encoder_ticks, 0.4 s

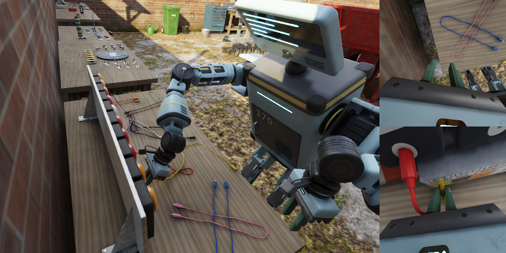R joints 117 16 -120 83 -124 54 -92, 644 -86 39, 56 -1 -83, -2 -100 0, 12. L joints 134 73 -96 129 -81 92 -150, 388 321 228, 8 -3 -100, -43 -90 -1, 32. Torso joints 426. Base. Camera 786 432 686, -44 -70 -57, -88 47 9
3374,2225,686,2989,640,2658,1004,12,3571,2884,954,3514,1128,3097,343,32,426,0,0,2048

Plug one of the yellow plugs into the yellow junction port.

3364,2209,691,2932,666,2639,961,0,3568,2880,952,3507,1127,3096,339,32,426,0,0,2048
